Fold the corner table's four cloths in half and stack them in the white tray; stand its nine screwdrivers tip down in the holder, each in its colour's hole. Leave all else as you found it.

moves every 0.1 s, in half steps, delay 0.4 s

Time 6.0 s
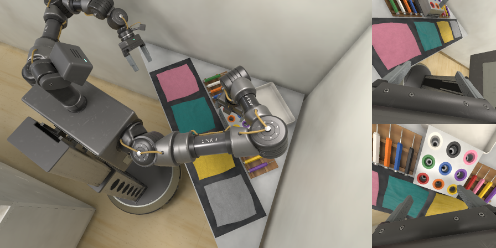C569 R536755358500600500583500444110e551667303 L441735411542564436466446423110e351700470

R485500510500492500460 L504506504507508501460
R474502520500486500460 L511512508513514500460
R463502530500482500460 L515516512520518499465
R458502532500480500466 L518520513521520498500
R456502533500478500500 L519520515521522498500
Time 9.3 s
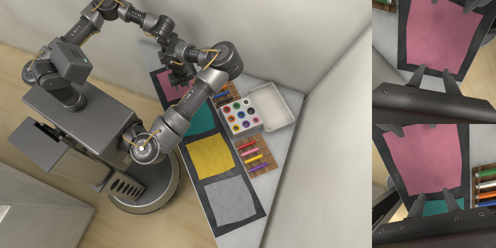C569 R482771401500600500592500538045e525671369 L469771432500600500408500462045e414681447

R498532501 L498532501
R500538500 L498538501
R500536500 L500536500
R500530500 L500530500
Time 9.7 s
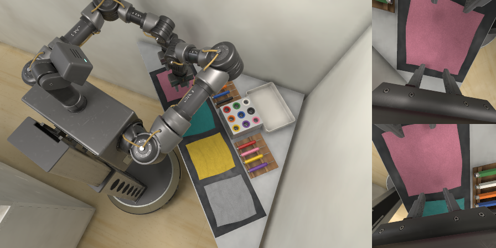C569 R482772401500600501592500538045e525672369 L469772432500600500408500462045e414682447

R498522501 L500522500
R498516501 L498514501
R500510500 L498510501
R499508498 L500510500
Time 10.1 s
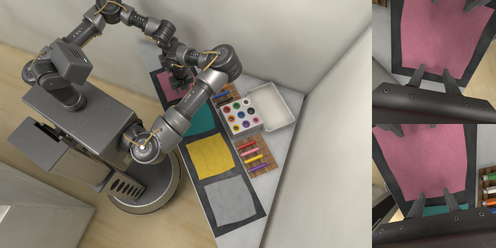C569 R482780401500600500592500538045e525678371 L469779432500600500408500462045e415687447

R499508498e494502505 L500508500
R500508500 L500506500
L500504500
R500502500 L500504500
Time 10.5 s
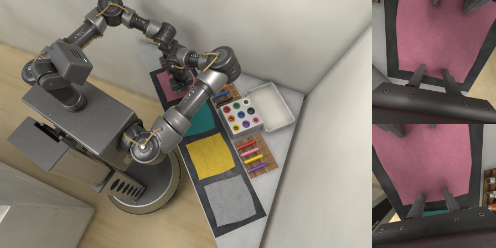C569 R482783402500600501593500538045e524681372 L469783432500600500408500462045e415689447

R500502500
hold
hold
R500502500500500500497 L500502500500500500497
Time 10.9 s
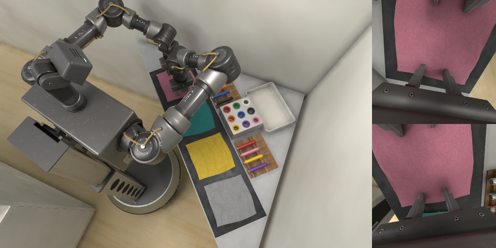C569 R482785401500600500593500538045e524682373 L469785432500600500408500462045e415690447

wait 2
R500502500500500500497 L500504500500500500496
hold
R500502500499500498497 L500502500500500500497
hold
R501502502500500500497 L500504500500500500497
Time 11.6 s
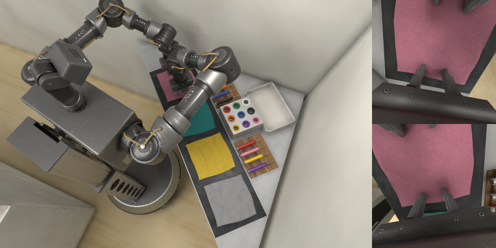C569 R482785401500600500592500538040e524682373 L469785432500600500408500462041e415690447

hold
R503502501500500500497 L502502499500500500497
hold
R502502499500500500497 L500504500500500500497
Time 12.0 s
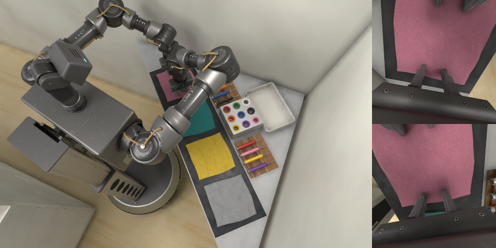C569 R481785401500600500592500538034e524682373 L469785432500600500408500462036e415690447

hold
R500502500500500500497 L500502500500500500497
hold
R501502502500500500497 L500504500500500500497
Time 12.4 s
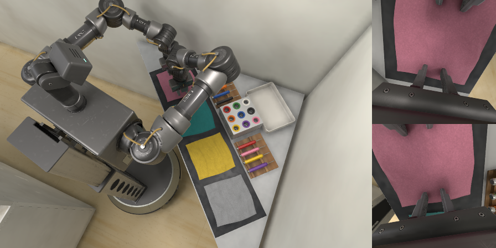C569 R482785401500600500592500538028e524682373 L469785432500600500408500462030e415690447

hold
R500502500500500500497 L500502500500500500497
hold
R500502500500500500497 L502504499500500500497
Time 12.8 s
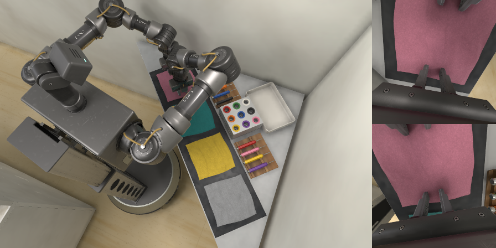C569 R482785401500600500592500538023e524682373 L469785432500600500408500462025e415690447

hold
R503502501500500500497 L500502500500500500497
hold
R501502502500500500497 L501504502499500498497
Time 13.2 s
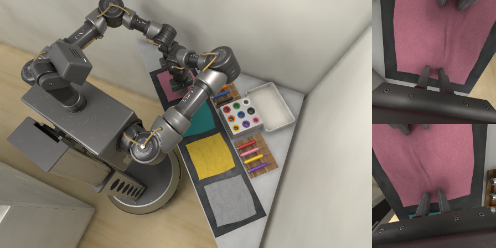C569 R482785401500600500592500538018e524682373 L469785432500600500408500462020e415690447

hold
R500502500500500500497 L500502500500500500497
hold
R502502499500500500497 L503504501500500500497
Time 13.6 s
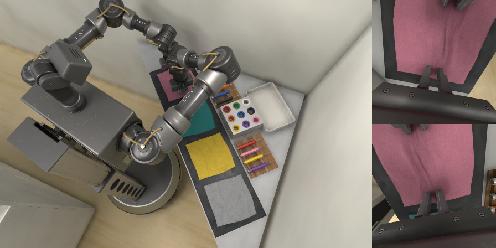C569 R482785401500600500592500538012e524682373 L469785432500600501408500462014e416690447

hold
L502502499500500500497
hold
hold
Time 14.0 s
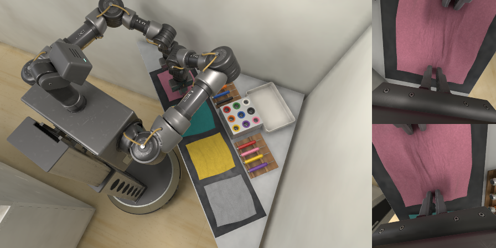C569 R482785401500600500592500538005e524682373 L469785432500600500408500462008e415690447

R502502499500500500508 L500502500
hold
R502502499499500498508
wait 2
R502502499500502500500
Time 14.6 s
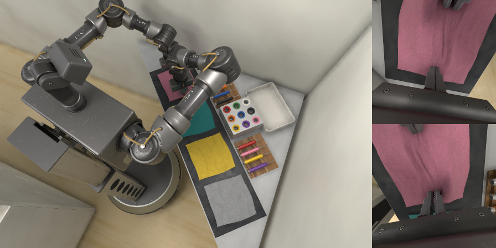C569 R482785401499600500592500538006e524682373 L469785432500600500408500462000e415690447

hold
R502502499500500500500
hold
hold
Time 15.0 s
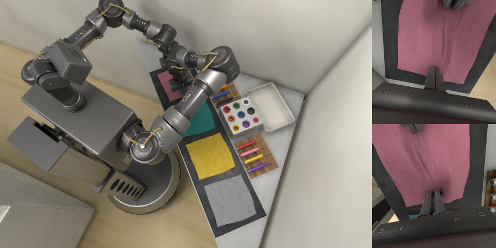C569 R482785401500600500592500538006e524682373 L469785432500600500408500462000e415690447

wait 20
L500496500
L500488500
hold
hold
hold
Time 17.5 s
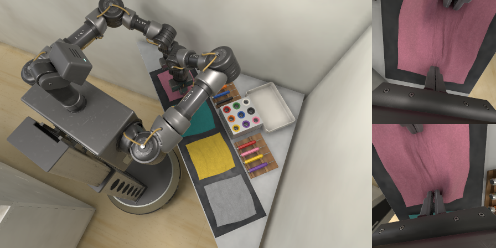C569 R482785401500600500592500538006e524682373 L469785432500600500408500462000e415690447

hold
L500500500500500500540
L500500500500500500540
L500500500500500500540
L500500500500500500540
L500500500500500500537
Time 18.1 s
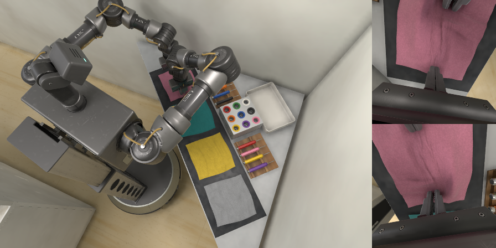C569 R482785401500600500592500538006e524682373 L469783432500600500408500462000e415689447

hold
hold
hold
hold
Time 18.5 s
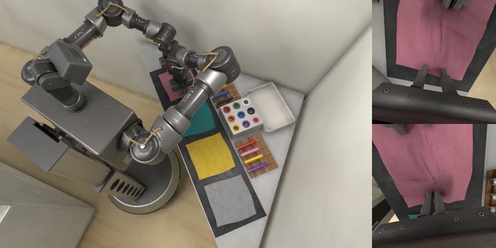C569 R482785401500600500592500538006e524682373 L469783432500600500408500462040e415689447

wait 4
L502504499
L502508499
L500512500
L500510500
L500506500
hold
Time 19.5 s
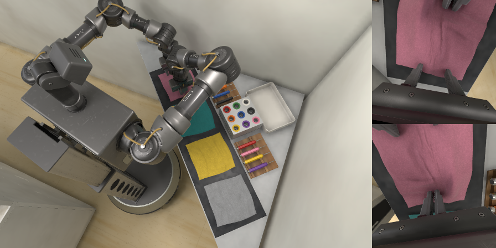C569 R482785401500600500592500538006e524682373 L469783432500600500408500462055e415690447

hold
L500506500500500500497
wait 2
L500504500500500500497
hold
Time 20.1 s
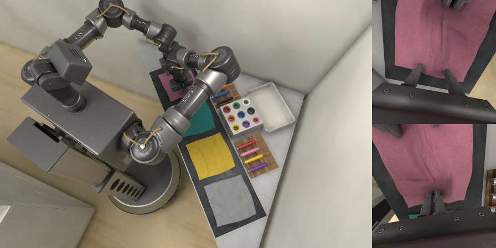C569 R482785401500600500592500538006e524682373 L469785432500600500408500462055e415691447

L500506500500500500497
hold
L500504500500500500497
hold
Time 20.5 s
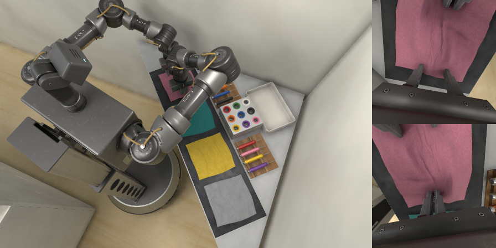C569 R482785401500600500592500538006e524682373 L469785432500600500408500462050e416691447

L500506500499500498497
Le498496501
L500506500500500500497
hold
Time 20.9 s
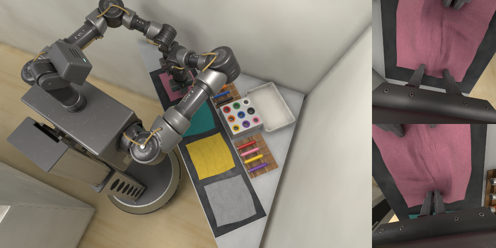C569 R482785401500600500592500538006e524682373 L469785432500600501408500461045e416691447

L503506501500500500497
hold
L501504502500502500497
hold
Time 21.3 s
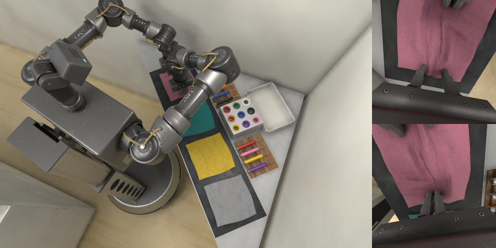C569 R482785401500600500592500538006e524682373 L469785432500600500408500461040e416690447

L500506500500500500497
hold
L500506500500500500497
hold
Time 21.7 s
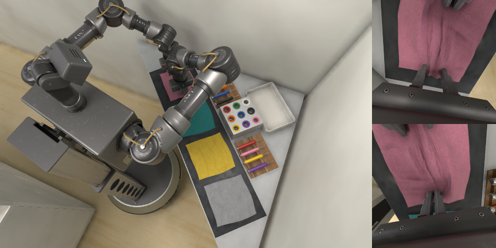C569 R482785401500600500592500538006e524682373 L469785432500600500408500462035e416690446

L500506500500500500497
hold
L500506500498500501497
hold
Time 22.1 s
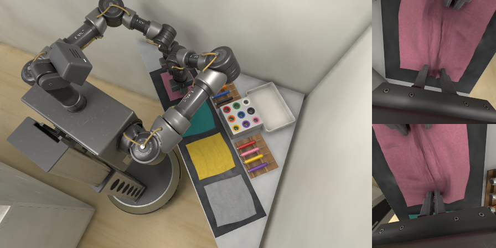C569 R482785401500600500592500538006e524682373 L469785432500600501408500462030e416690446

L500506500500500500497
hold
L499506498500500500497
hold
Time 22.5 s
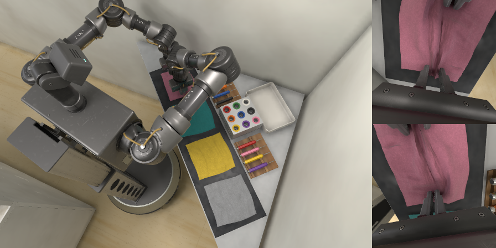C569 R482785401500600500592500538006e524682373 L469785432500600500408500462025e416690446

L500506500500500500497
hold
L500506500500500500497
hold
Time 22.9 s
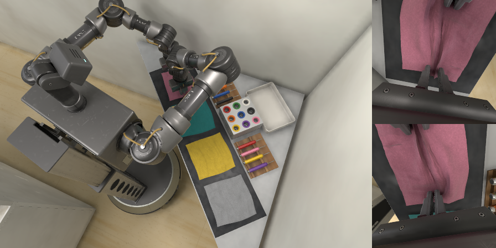C569 R482785401500600500592500538006e524682373 L469785432500600501408500461020e416690446

L500506500498502501497
hold
L500506500500500500497
hold
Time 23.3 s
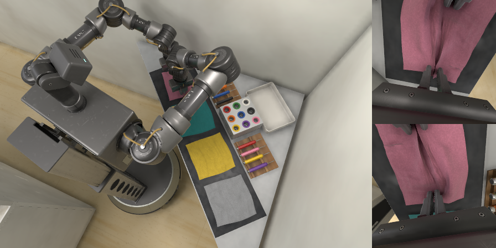C569 R482785401500600500592500538006e524682373 L469785432500600501408500461015e416690446

L499506498500500500497
hold
hold
hold
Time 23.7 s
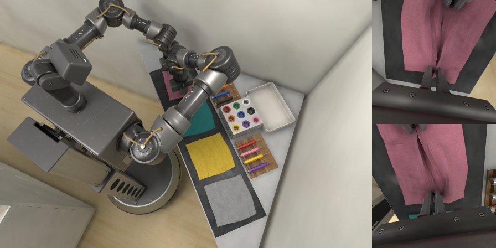C569 R482785401500600500592500538006e524682373 L469785432500600500408500462011e416690446

hold
R500496500500500500505 L500498500500500500497
R500488500 L500490500
R500478500500500500505 L500482500498500501497
R500472500500500500505 L499472498
R500468500 L499466498
R500468500 L500466500
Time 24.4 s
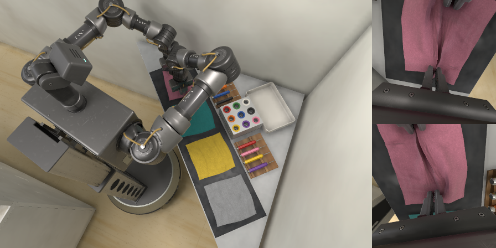C569 R482785401500600500592500538004e524682373 L469784432500600501408500462005e416689446

R500468500 L500468500500500500505
R500468500 L500468500
R500468500e496470493 L500468500
R500466500 L500468500
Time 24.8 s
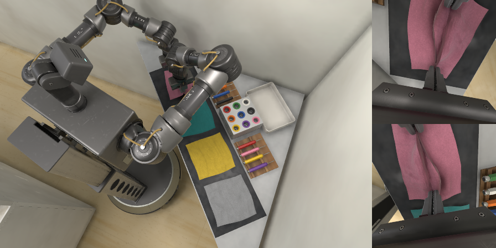C569 R482779401500600500592500538002e524678371 L469779432500600500408500462002e415686447

R499468498 L498468501e497466495
R499468498 L500468500e497454490
R500468500 L500468500
R500468500 L500468500
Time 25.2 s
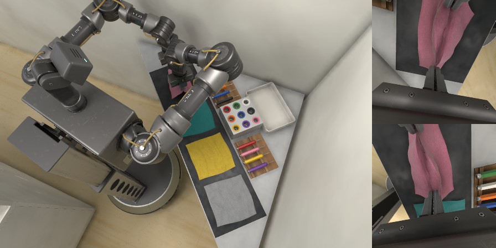C569 R482772401500600500592500538002e524672370 L469772432500600500408500462003e414681447

R500474500 L500474500
R498482501 L498482501
hold
R500498500 L500496500
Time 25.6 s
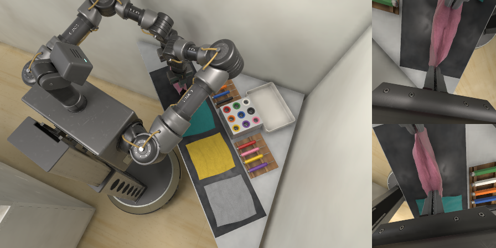C569 R482765401500600501592500538002e524667368 L469766432500600500408500462003e413674445

hold
hold
hold
hold
